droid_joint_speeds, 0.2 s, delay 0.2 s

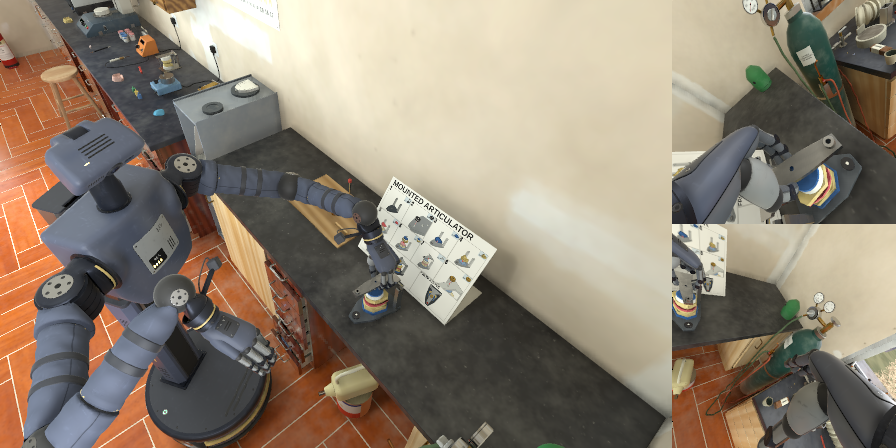R joints 92 54 -66 127 -109 98 -113, 473 -189 1169, 0 0 -100, 100 0 0, 96, tips 15 -12 123, 21 106 124, 4 106 125, -13 107 122, -28 104 102. L joints 65 32 -51 69 69 -68 -14, 690 196 998, 0 0 -100, -78 62 0, 29, tips 15 -23 124, 24 -67 126, 6 -67 125, -10 -43 56, -22 -42 51. Torso joints 739. Base. Camera 780 -496 1973, -21 65 -73, 95 30 -1

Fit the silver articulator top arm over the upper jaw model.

[0.00, 0.00, 0.00, 0.00, 0.00, 0.00, 0.00, 0.00, 0.000, 0.000, 0.000, 0.000, 0.000, 0.000, 0.000, 0.000, 0.000, 0.000, 0.000, 0.000, 0.000, 0.000, 0.000, -0.05, 0.00, 0.00, 0.01, -0.02, 0.04, 0.00, 0.85, 0.000, 0.000, 0.000, 0.000, 0.000, 0.000, 0.000, 0.000, 0.000, 0.000, 0.000, 0.000, 0.000, 0.000, 0.000, 0.000, 0.000, 0.000, 0.00]
